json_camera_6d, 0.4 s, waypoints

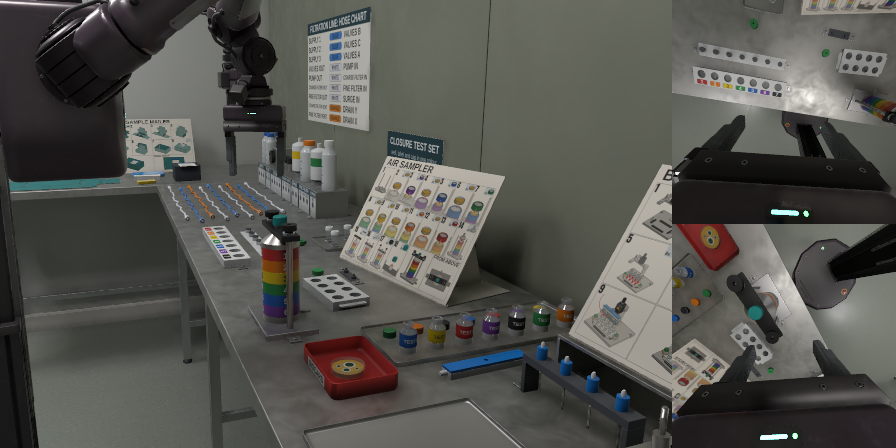R -152 -105 1148, 0 97 23, -100 -2 10, 82. L -233 -249 1443, -1 97 23, 43 21 -88, 110. Base. Camera 454, 1 -97 -23
{"right": {"position": [-0.152, -0.105, 1.148], "rotation": [-0.099, 0.232, -0.968, -0.995, -0.023, 0.097], "gripper": 0.082}, "left": {"position": [-0.233, -0.249, 1.443], "rotation": [0.905, -0.089, 0.416, 0.426, 0.207, -0.881], "gripper": 0.110}, "base": [0.000, 0.000, 0.000]}

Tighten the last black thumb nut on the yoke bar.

{"right": {"position": [-0.172, -0.136, 1.134], "rotation": [-0.099, 0.230, -0.968, -0.995, -0.026, 0.096], "gripper": 0.099}, "left": {"position": [-0.233, -0.249, 1.443], "rotation": [0.905, -0.090, 0.416, 0.426, 0.208, -0.881], "gripper": 0.110}, "base": [0.000, 0.000, 0.000]}
